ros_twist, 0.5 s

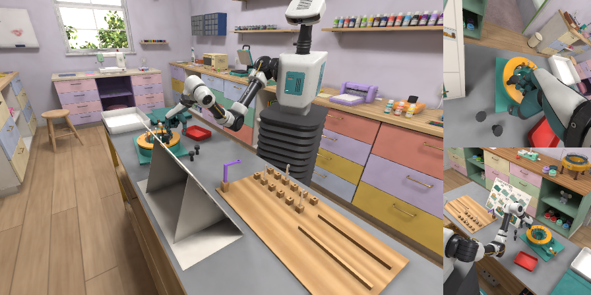R 542 -370 120, -3 8 -100, 46 -88 -8, 26, tips 15 18 124, 16 75 125, 6 43 74, -10 40 66, -21 39 60. Base. Camera 1183 263 504, -75 -47 -46, -53 85 1

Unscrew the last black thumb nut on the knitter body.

twist: {linear: {x: 0.057, y: -0.023, z: 0.000}, angular: {x: -0.04, y: -0.01, z: -0.23}}
gripper: {position: 0.024}
thumb: {thumb_x: 0.000, thumb_y: 0.008, thumb_z: -0.001}
index: {index_x: -0.001, index_y: -0.008, index_z: -0.001}
middle: {middle_x: 0.000, middle_y: 0.000, middle_z: 0.000}
ring: {ring_x: 0.000, ring_y: 0.000, ring_z: 0.000}
little: {little_x: 0.000, little_y: 0.000, little_z: 0.000}
cmd_vel: {linear: {x: 0.000, y: -0.001}, angular: {z: -0.002}}
